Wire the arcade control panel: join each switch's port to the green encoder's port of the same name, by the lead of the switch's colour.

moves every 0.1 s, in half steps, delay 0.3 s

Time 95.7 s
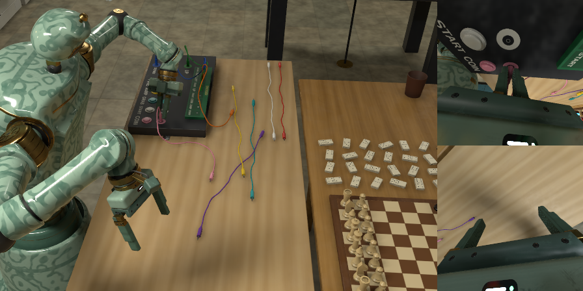C538 R470714456531594485456500410110e393694435 L454758631484586451595500469020e411703708

L512444525509498497500
L519432525521496495531
L531422521536496490500
L546418522550494488500
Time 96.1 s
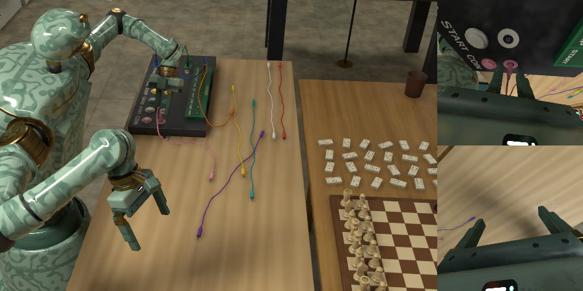C538 R470714456531594485456500410110e393694435 L455752635485587452595499470026e409701709

L572436522556492485500
L596464527557490483500e598448446
L609486528558490486500
L612494531560490487500
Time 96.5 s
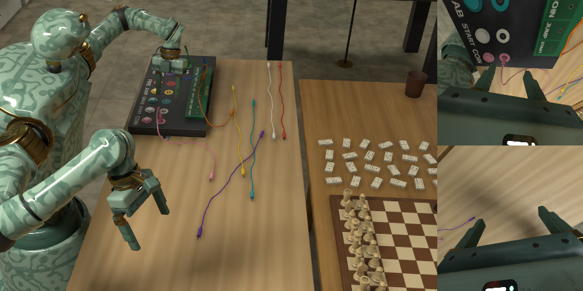C538 R469714456531594485456500410110e393694435 L462737639492596474596500473057e418697706

L611496530560492487500
L611496530560492487500
L606510529560492487500
L600528527560492487500
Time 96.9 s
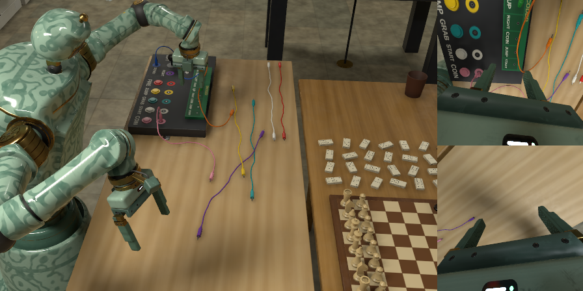C538 R470714456531594485456500410110e394694435 L484733645502599517598501480057e438687692

L579554523560492490500
L552576519559492492500
L530588513552494492500
L514590507541496494500
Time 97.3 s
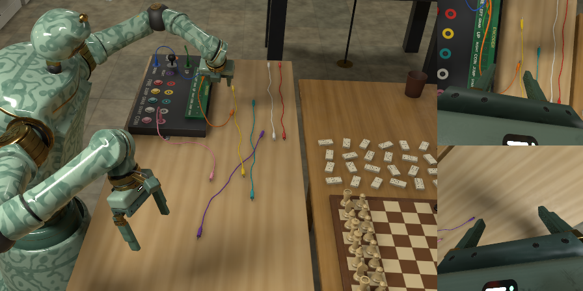C538 R469714456531594485456500410110e394694435 L508735652507582557599501486057e454684673

L505578503527498496500
L502560501
L499534502
L499512502
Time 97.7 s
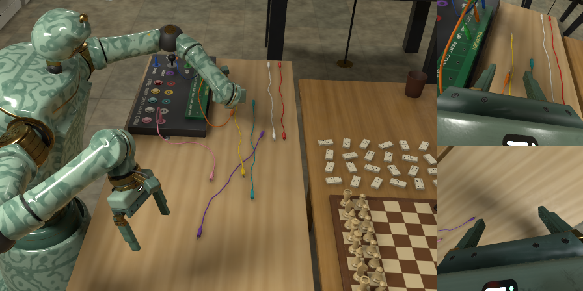C538 R470714456531594485456500410110e394694435 L516752655506554584600500492057e464696656

hold
hold
L497502501500500500466
L496506502
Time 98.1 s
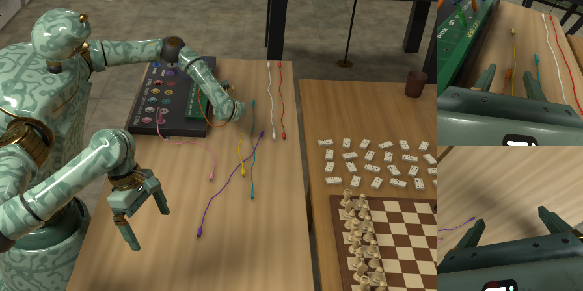C538 R470714456531594485456500410110e393694435 L516761655507550586600500492057e465702653

L498508503
L498508503
L496510502
L495510504
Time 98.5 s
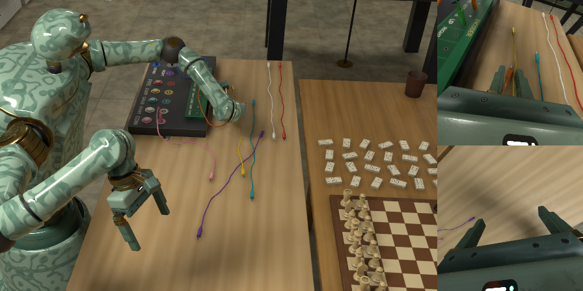C538 R470714456531594485456500410110e393694435 L516762655507550586600500492023e465702653

L498508506
L501508506e497512505
L501508506e497516505
L501508506
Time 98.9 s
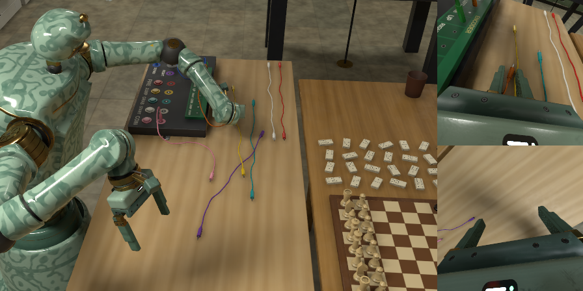C538 R470714456531594485456500410110e393694435 L515764656506550586600500492023e465704654

L501508506
hold
hold
L494498501
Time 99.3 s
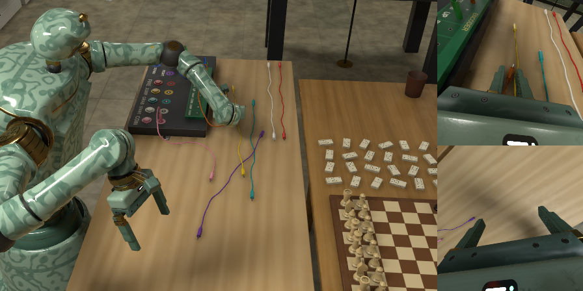C538 R470714456531594485456500410110e393693435 L516766657507550586600500492023e465707654

L489498502
L487498501
L487500501
L487500501
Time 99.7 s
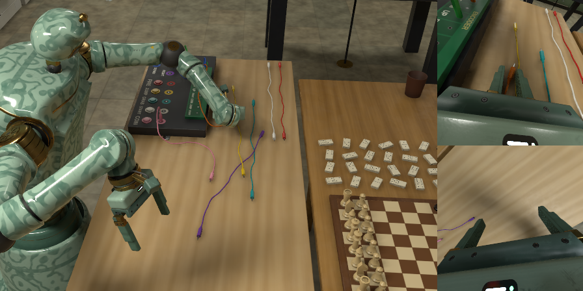C538 R470714456531594485456500410110e393693435 L515767657507550586600500492023e464707655

L487498501
L487498501
hold
hold
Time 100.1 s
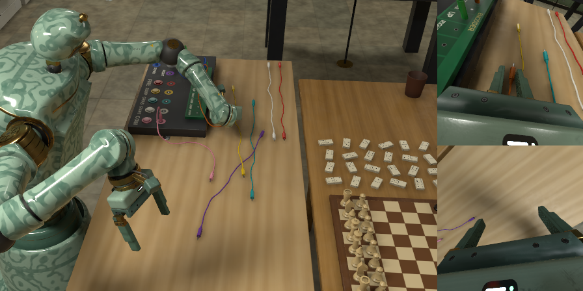C538 R470714456531594485456500410110e393693435 L513767658507550586600500492023e464706656

L503498499
L506498499
L504502501
L503504502
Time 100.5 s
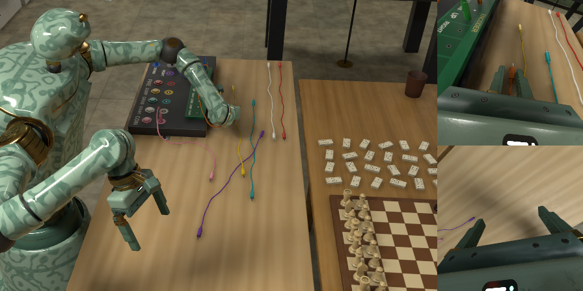C538 R470714456531594485456500410110e393693435 L512767658507550586600500492023e464705657

L501504503
L499506504
L501508506
L500498500
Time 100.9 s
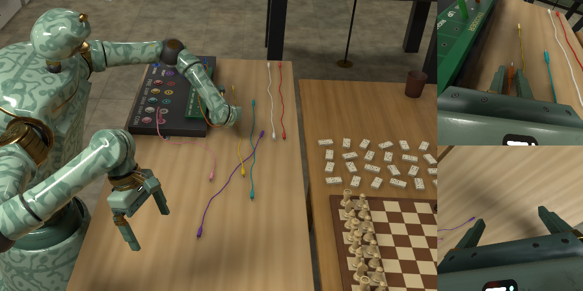C538 R470714456531594485456500410110e393693435 L513767658506550586600500492023e464706657

hold
hold
L497498501
hold
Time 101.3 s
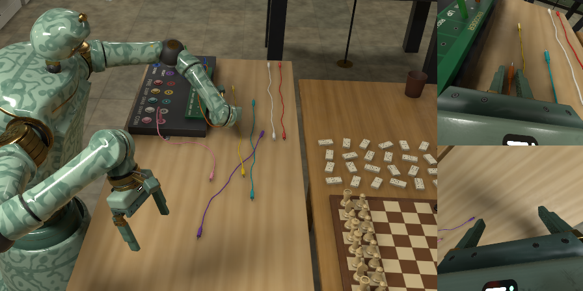C538 R470714456531594485456500410110e393693435 L513768658506550586600500492023e464706656

hold
L500500500500500500477
hold
hold
hold
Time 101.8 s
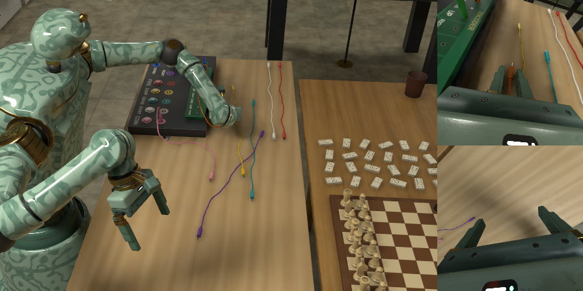C538 R470714456531594485456500410110e393693435 L513768658507550586600500492023e464706657

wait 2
L497472501
L497440501496498499500
L492414504486490500500
L487398508476482500500
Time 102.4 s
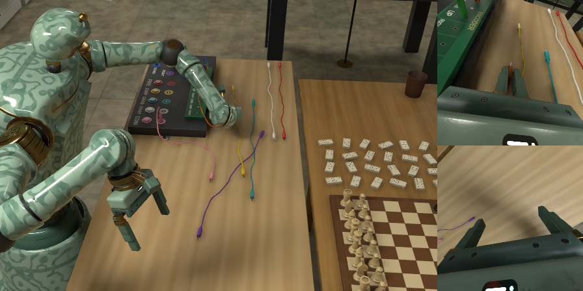C538 R470714456531594485456500410110e393693435 L513768658506550586600500492010e464706657

L485390511468478500500
L482390516464476500500
L469400535461474497500
L456418557460474495500
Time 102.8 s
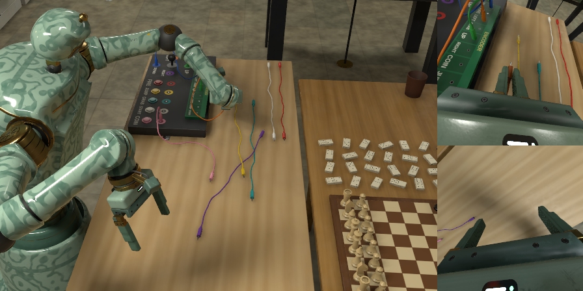C538 R470714456531594485456500410110e393693435 L511751659501559581600499499010e462693662

L444450578461474493500e425470589
L438478591464474492500
L437496595465474491500
L437502595465474488500
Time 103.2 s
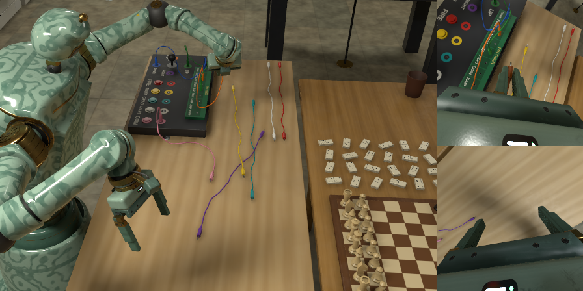C538 R470714456531594485456500410110e393693435 L505729666490579560598499518010e451678675

L437504595464474485500
L437502595464474485500
L439502596467474485500
L442502596469474481500
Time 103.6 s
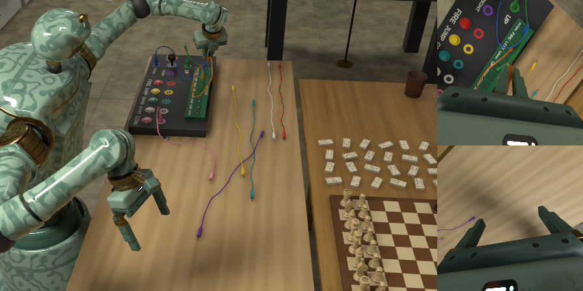C538 R470714456531594485456500410110e393694435 L492727687488594533593499537010e431681696

L442500596470474480500
L441498598471474478500
L443500597473476476500
L443500597473476476500
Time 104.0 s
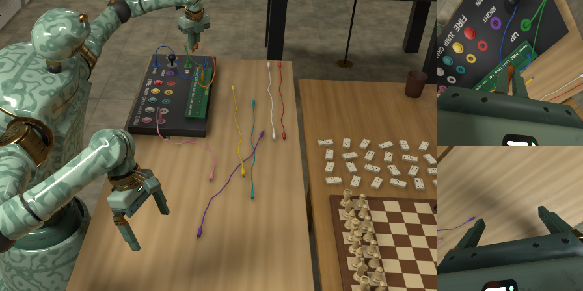C538 R470714456531594485456500410110e393694435 L479728708497600505584500555010e410692708

L445506598474474475500
L448518593476474471500
L459546578478476473500
L471570560483478476500
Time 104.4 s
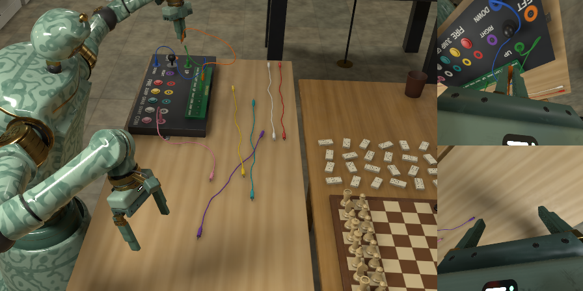C538 R469714456531594485456500410110e393694435 L466727729516597484572500570010e396702711

L485574536490484483500
L493564517497492491500
L497554508
L499542504
